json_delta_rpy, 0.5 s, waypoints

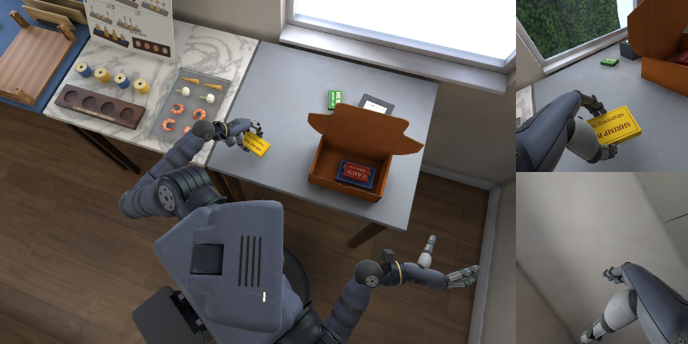R 497 -300 1091, 98 -3 -17, 3 -95 31, 96, tips 15 -12 123, 21 106 124, 4 106 125, -13 107 122, -28 104 102. L 359 371 904, 17 -38 -91, -97 -21 -9, 53, tips 16 -10 124, 23 -78 125, 6 -78 125, -10 -41 57, -22 -41 51. Base. Camera 94 -93 2010, 17 31 -94, 77 -64 -7

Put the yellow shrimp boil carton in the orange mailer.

{"right": {"position": {"x": -0.3, "y": -0.3, "z": -1.0}, "thumb": {"thumb_x": 0.0, "thumb_y": 0.1, "thumb_z": 0.0}, "index": {"index_x": 0.0, "index_y": -0.1, "index_z": 0.0}, "ring": {"ring_x": 0.0, "ring_y": -0.1, "ring_z": 0.0}}, "left": {"position": {"x": 73.2, "y": -99.7, "z": 40.0}, "rotation": {"roll": 0.1, "pitch": 0.3, "yaw": 0.5}, "grip": 0.39, "thumb": {"thumb_x": 1.7, "thumb_y": -22.2, "thumb_z": -3.1}, "index": {"index_x": -1.1, "index_y": 10.9, "index_z": -1.3}, "middle": {"middle_x": 0.0, "middle_y": 9.0, "middle_z": -2.0}, "ring": {"ring_x": -1.0, "ring_y": -1.4, "ring_z": -1.3}, "little": {"little_x": 0.4, "little_y": 0.2, "little_z": 0.1}}, "base": {"forward": 0.1, "left": 0.0, "turn_left": 0.0}}
